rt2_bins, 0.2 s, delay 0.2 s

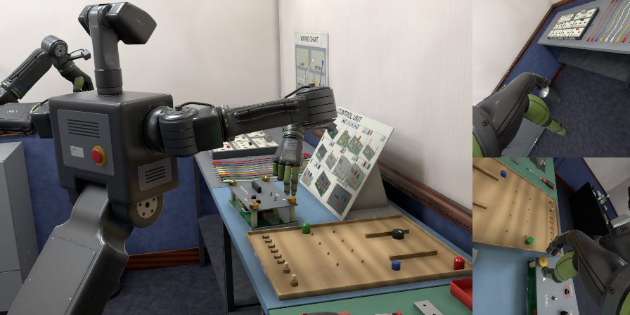R 401 -272 111, -5 8 -100, -91 -40 1, 33, tips 15 23 125, 24 70 125, 7 70 125, -10 40 66, -21 39 59. L 300 501 321, 0 0 -100, -94 -35 1, 96, tips 15 12 123, 21 -106 124, 4 -106 125, -13 -107 122, -28 -104 102. Base. Camera -821 -1066 579, 75 61 -25, 62 -78 -5

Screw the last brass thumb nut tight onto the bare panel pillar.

0 128 128 128 124 126 128 168 128 128 128 128 128 128 128 128 128 128 128 128 128 128 128 128 128 128 128 128 128 0 128 128 128 128 128 128 128 128 128 128 128 128 128 128 128 128 128 128
